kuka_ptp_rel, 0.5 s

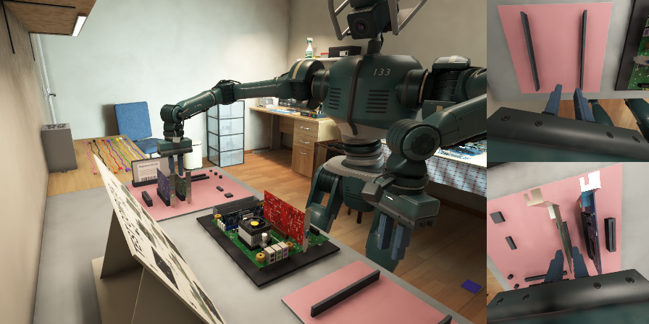R joints 69 71 -79 83 -95 81 -62, 454 -476 99, 0 1 -100, 96 -29 -1, 18. L joints 106 43 -123 98 -80 67 18, 476 229 130, -1 1 -100, -52 -85 0, 24. Torso joints 421. Base. Camera 1000 319 443, -71 -63 -31, -66 75 1

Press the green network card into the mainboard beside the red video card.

R: PTP_REL {A1 -1.02, A2 -0.49, A3 -0.29, A4 -0.66, A5 -0.24, A6 -1.32, A7 -0.11}
